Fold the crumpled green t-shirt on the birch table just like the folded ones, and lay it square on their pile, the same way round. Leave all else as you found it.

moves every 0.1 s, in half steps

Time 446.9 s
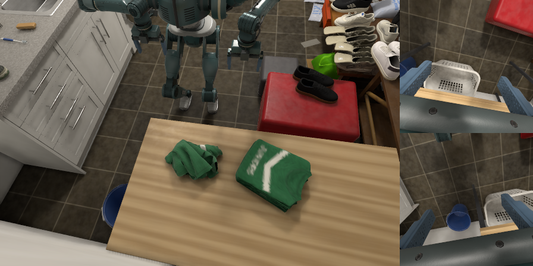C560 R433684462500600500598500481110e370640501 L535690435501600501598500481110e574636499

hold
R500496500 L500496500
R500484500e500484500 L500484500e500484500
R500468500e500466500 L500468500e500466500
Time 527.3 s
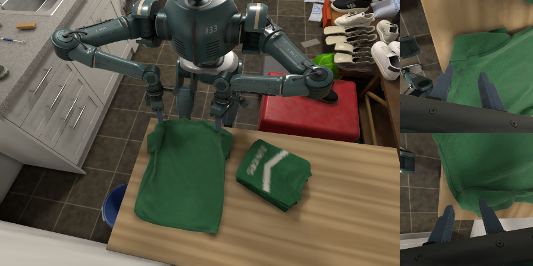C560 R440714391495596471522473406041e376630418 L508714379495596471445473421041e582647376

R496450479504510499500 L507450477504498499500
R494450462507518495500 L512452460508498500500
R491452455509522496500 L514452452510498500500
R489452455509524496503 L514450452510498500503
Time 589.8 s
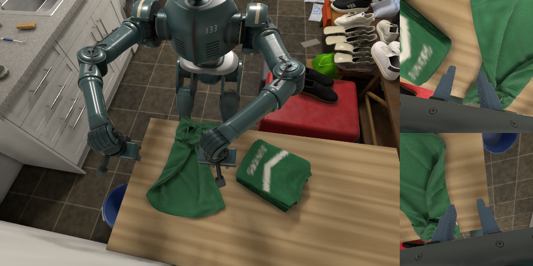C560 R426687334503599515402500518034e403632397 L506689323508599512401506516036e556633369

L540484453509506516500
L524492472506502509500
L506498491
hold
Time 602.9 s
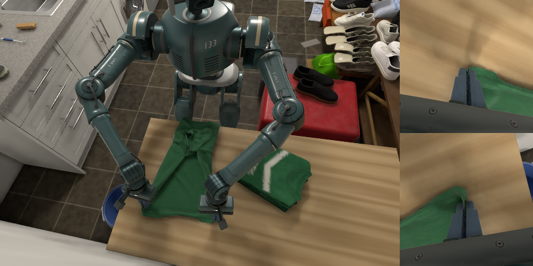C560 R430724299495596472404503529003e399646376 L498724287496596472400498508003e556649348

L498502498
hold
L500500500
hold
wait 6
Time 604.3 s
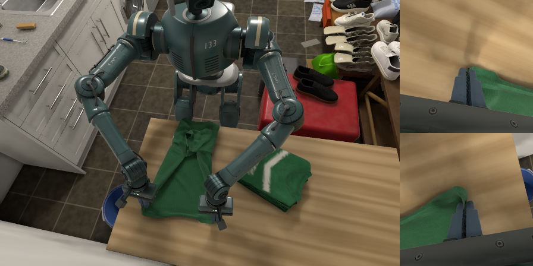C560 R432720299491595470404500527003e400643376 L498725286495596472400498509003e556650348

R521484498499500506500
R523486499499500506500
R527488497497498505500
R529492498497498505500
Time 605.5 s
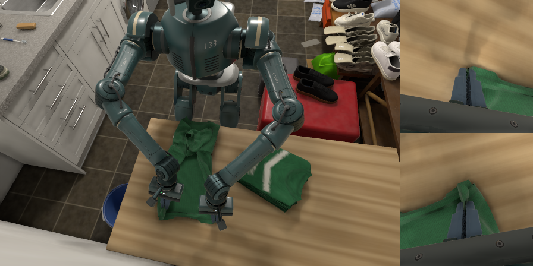C560 R450719298479592466404488526003e418643371 L498725286495596472400498509003e556650348

R520516500496500507500
R516520499496500507500
R511522498499498506500
R506520499499498506500
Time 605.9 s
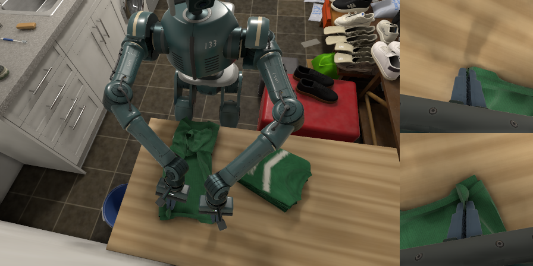C560 R454724297474590464405483526003e423645370 L498725286495596472400498509003e556650348

R502510500
R502504500
hold
hold
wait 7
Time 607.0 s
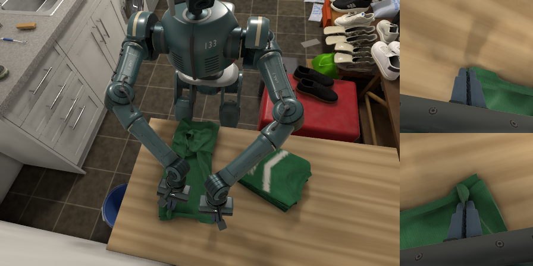C560 R455724297473589464405482526003e424646369 L498725286495596472400498509003e556650348

R497502495
R493504493502500500500
R492506490
R492506490500502500510
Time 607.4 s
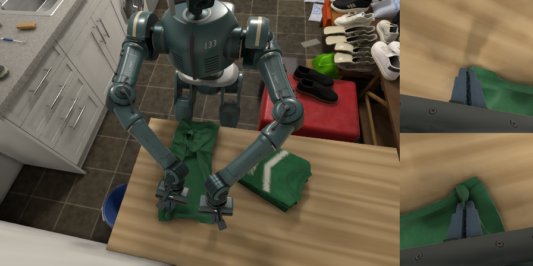C560 R453725296473590465405482526004e425647369 L498725286495596472400498509003e556650348

R499504494500500500506
R505500495500500500507
R507500495
R507500497500500500515
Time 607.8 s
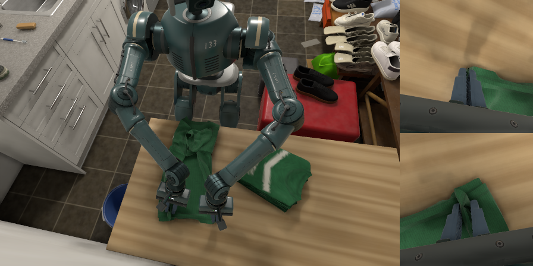C560 R454726295473590465405482526016e426649369 L498725286495596472400498509003e556650348

R509500498
R511500498
R513500499
R515500497
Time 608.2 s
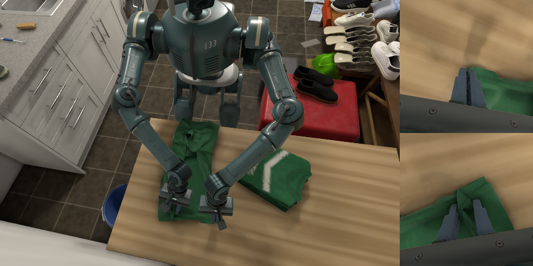C560 R457726294473590465405482526023e429649369 L498725286495596472400498509003e556650348

R519500496
R519498496500500500503
R519498498
R517496497
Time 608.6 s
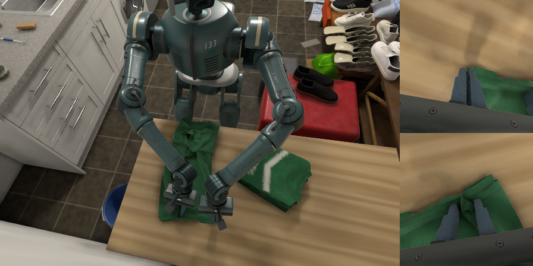C560 R461725293473590465405482526026e433651369 L498725286495596472400498509003e556650348

R510484500500500500497
R504468503
R501460504
R496460507500500498505
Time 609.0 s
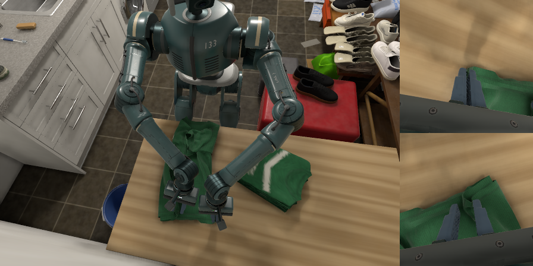C560 R462718294473590465405482526024e432647369 L498725286495596472400498509003e556650348

R476460516506498493500
R458460524513496488500
R449460528515496485500
R449460528515496485504
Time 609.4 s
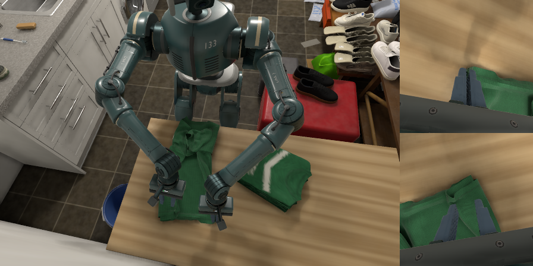C560 R453710299483595472403489522032e419640371 L498725286495596472400498509003e556650348

R449460528515496485500
R449462528515498485500
R447460530515498485500
R452462527515496487500e448484524
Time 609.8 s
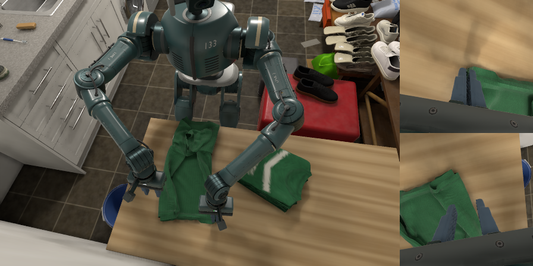C560 R442701306495598483402498519032e404635376 L498725286495596472400498509003e556650348

R472478517510498492500e475488513
R493494505503500496503
hold
hold
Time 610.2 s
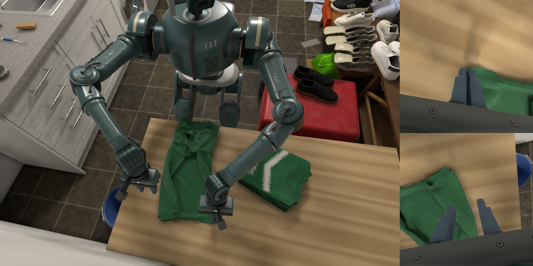C560 R439699307498599485402500519035e400634377 L498725286495596472400498509003e556650348

hold
R500500500
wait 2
R485500503 L498486500496500497500
R471500504 L494474501495500495500
R464500505 L489472502493500493500
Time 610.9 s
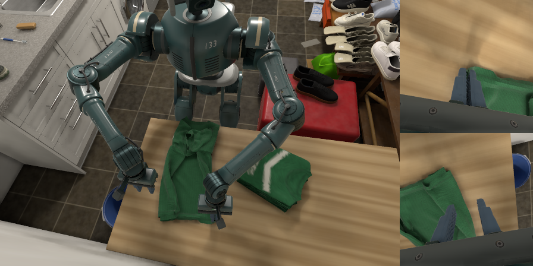C560 R436699308497599485402500519035e398634378 L497722286497595470400500509003e556648348

R466500505500498500500 L487478501493500493500
R466500505 L484484501495500493500
R466500505 L477486501496500491500
R466500505 L475492503496500491500
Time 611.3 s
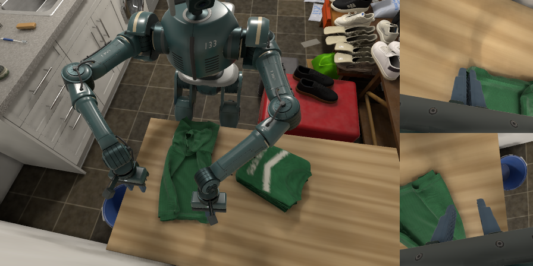C560 R429699309498599486402500518035e393634381 L494718287503594466401506509003e551645347

R469500504500500502500 L475494503496500491500
R481500502 L473498503496500491500
L473500503496500491500
L473506503496500491500
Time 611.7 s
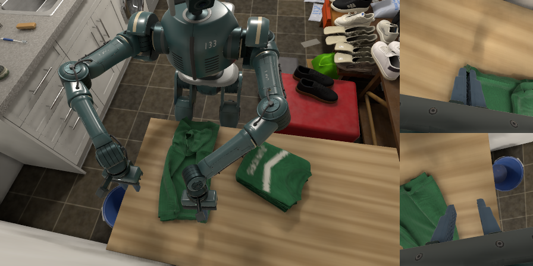C560 R424699310497599485402500518035e390634383 L488717287509592463401513508003e543645347

L475508503496500491500
L475512503495500493500
L477516501495500493500
L481518502496498491500
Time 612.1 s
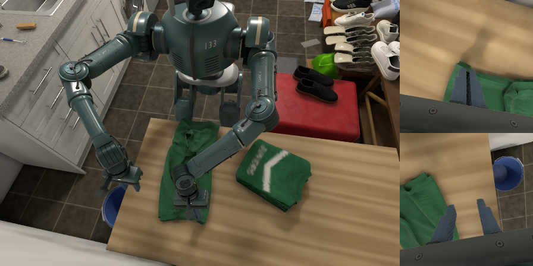C560 R425699310497599485402500518035e391634383 L482720288515590459402519507003e535647348

L485520501496498491500
L492520500496500491500
L496520501495500493500
L496512501497500495500
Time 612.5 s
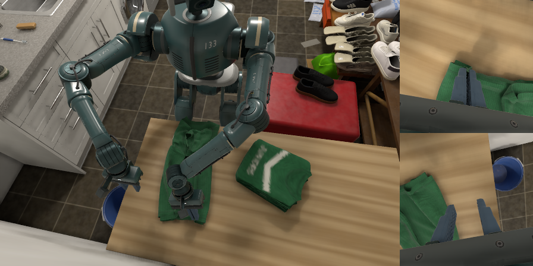C560 R425699310497599485402499518035e391634383 L480724288521588457404526506003e529650349

hold
hold
hold
L502508500
L504512501500500498510
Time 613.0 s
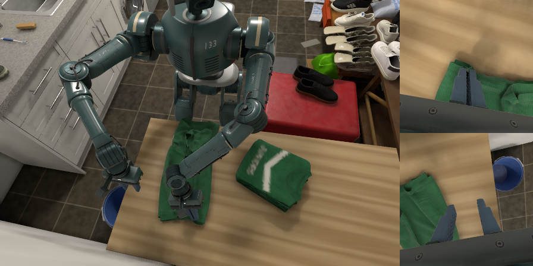C560 R425699310497599485402500518035e391634383 L480725288521587456404526506003e528650349

L502510500500500498506
L496502501500500500507
L491500502
L491498502500500500513
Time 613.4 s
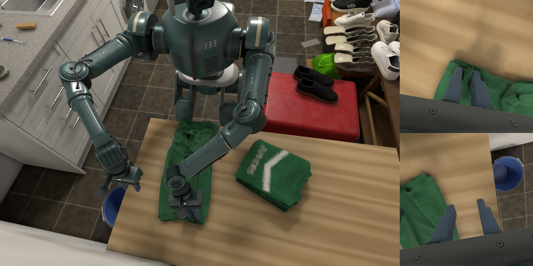C560 R425699310497599485402500518035e391634383 L479726288522587456404527506017e527651349

L492500500
L492500500
L489500502
L485498503
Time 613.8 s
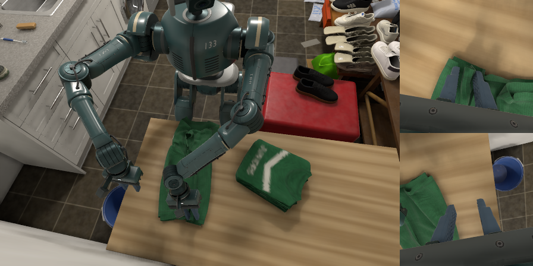C560 R425699310497599485402500518035e391634383 L477726289522587456404527506024e526652350

L483498503
L485498503500500500503
L485498503500500500503
L485496503
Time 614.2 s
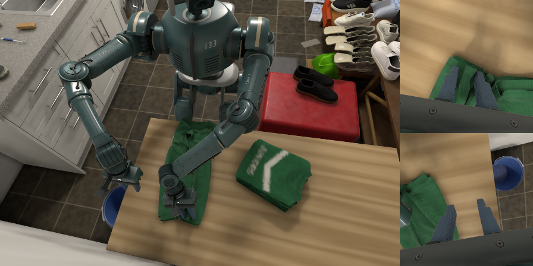C560 R425699310497599485402499518035e391634383 L474725289522587456404527506027e522652350

L491480504
L499464506
L501456506
L501458506
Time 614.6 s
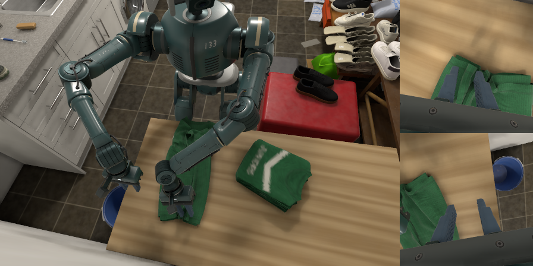C560 R425699310497599485402500518035e391634383 L473719291522587456404527506027e523648350

L501474504
hold
hold
hold
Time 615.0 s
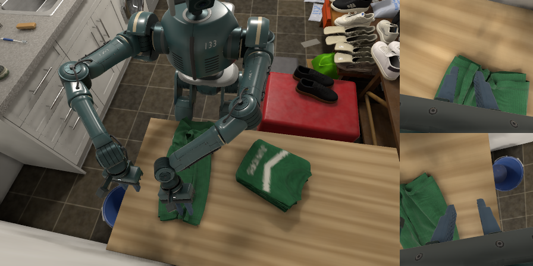C560 R425699310497599485402500518035e391634383 L473715291522587456404527506027e524646350

R500500500500500500506 L518488522507502506507
R500500500500500500512 L535474546516504513516e580456488
L544466554517506518500e596458489
R500500502500500500506 L542468556517506516512e595470497
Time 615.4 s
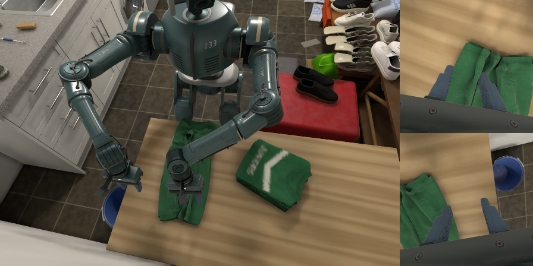C560 R425699310497599485402500518052e391634383 L480710300512593465402517511048e538640348

L542468556519506516500e591478502
R500500500500500498506 L542468556519506516509e588480508
L544466556517506516500
R504500499500500500509 L539470557517506516508
